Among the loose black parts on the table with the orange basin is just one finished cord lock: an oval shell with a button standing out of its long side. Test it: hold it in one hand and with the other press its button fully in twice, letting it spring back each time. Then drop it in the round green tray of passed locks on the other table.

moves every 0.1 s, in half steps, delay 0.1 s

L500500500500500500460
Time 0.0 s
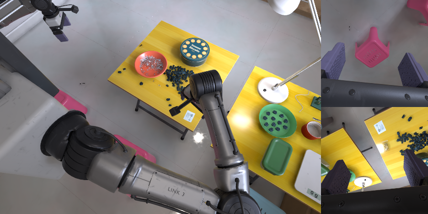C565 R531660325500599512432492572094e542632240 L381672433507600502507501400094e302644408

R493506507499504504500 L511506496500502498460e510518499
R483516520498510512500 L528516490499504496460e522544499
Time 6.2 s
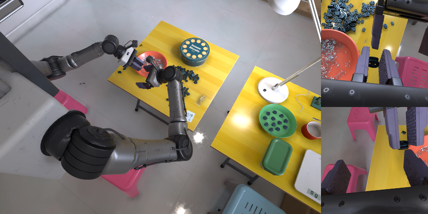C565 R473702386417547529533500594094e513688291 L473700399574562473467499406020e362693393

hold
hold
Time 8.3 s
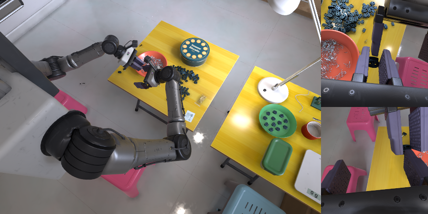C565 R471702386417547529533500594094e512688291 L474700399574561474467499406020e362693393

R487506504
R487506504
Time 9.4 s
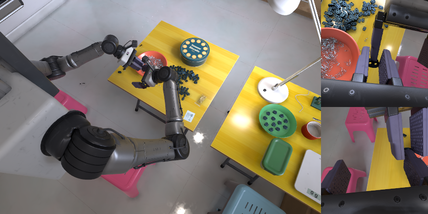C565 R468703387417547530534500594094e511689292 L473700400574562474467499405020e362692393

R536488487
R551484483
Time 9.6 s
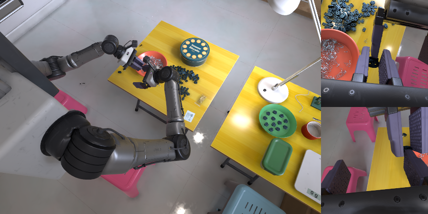C565 R471703386417547530533500594094e512689291 L473700399574562474467499406020e362693393

R559478480
R557478480
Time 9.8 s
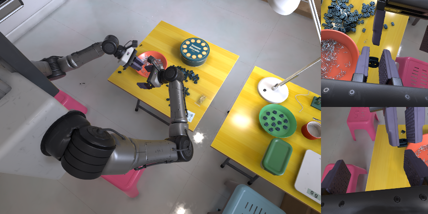C565 R477701384417547529533500594094e514687290 L473700399574561474467499406020e362693393

R536486487
R513496494
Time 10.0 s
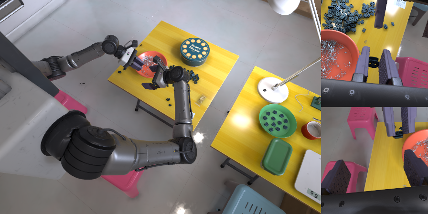C565 R483698382417547529533500594094e517685288 L474700399574561474467499406020e362693393

hold
hold
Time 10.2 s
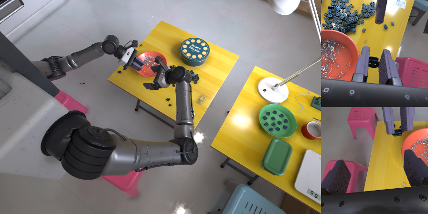C565 R483698382417547529533500594094e518685287 L474700399574561474467499406020e362693393

hold
B501500497
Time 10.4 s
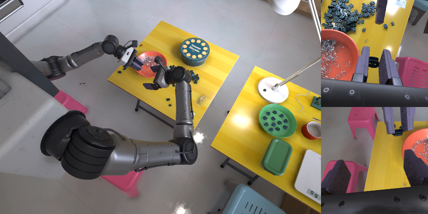C565 R483698382417547529533500594094e518685287 L473700399574561474467499406020e362693393

B503500491
B505500484
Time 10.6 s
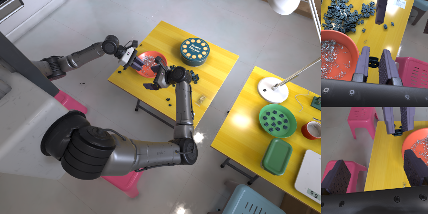C565 R483698381417547529533500594094e518685287 L474700399574561473467499406020e363693393

B507500478
B509500472
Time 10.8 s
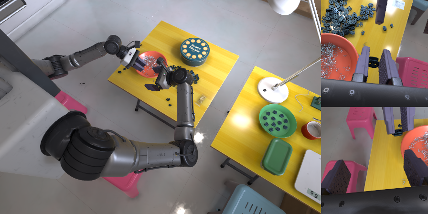C565 R486698380418547532536500593094e518685285 L477700398573561471464499407020e365693394

B511501466
B513501460
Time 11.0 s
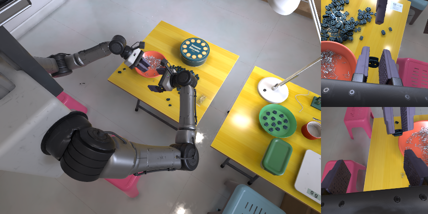C565 R491698378419547535540500592094e518685282 L483700396572561468460499408020e370693397

B516501454
B518502448
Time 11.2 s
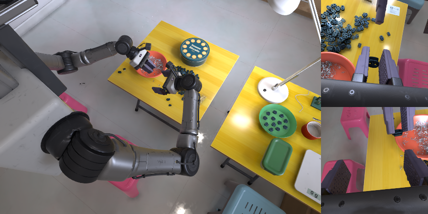C565 R497698375421547540546500589094e519685278 L490700394570562464455499411020e377693401

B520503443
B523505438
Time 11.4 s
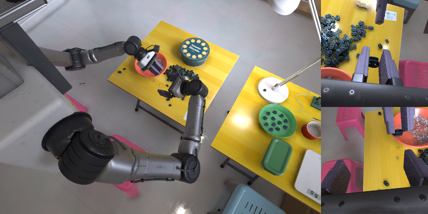C565 R505698371425547546553500585094e519685272 L499700390567561458448499415020e387693406

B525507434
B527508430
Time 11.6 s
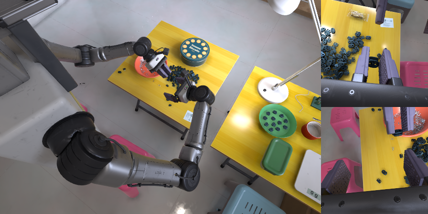C565 R513698366429547553560500580094e518685266 L509700385563561452440499420020e398693411

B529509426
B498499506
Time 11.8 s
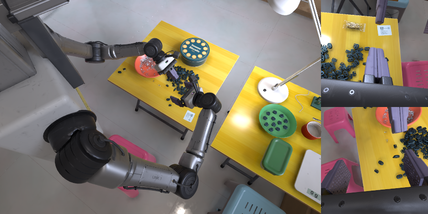C565 R522698360435547560568500573094e516685260 L520700380557562446432499427000e412693417

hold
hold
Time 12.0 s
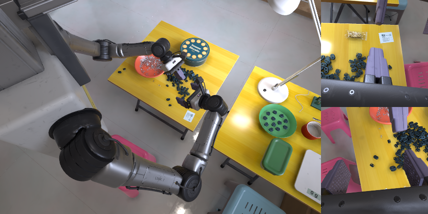C565 R525696363435547559567499575094e515685258 L523698382560561448434501425000e418693419

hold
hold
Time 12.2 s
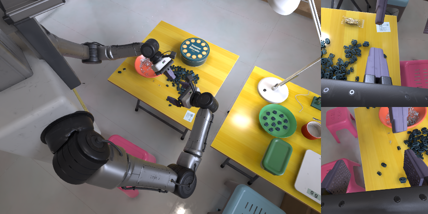C565 R515700361432546557565501576094e516685261 L512701381559562448435498424000e410693416

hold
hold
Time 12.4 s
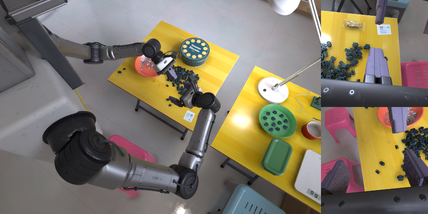C565 R520698362433547558565500576094e516685261 L518699381560561448435500424000e410693416

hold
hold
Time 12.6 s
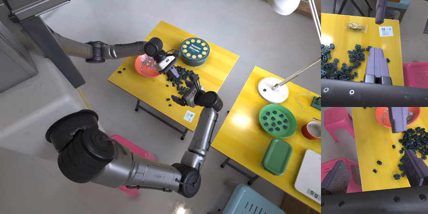C565 R519698362433547558565500576094e516685261 L517699382560561448435499424000e411693417

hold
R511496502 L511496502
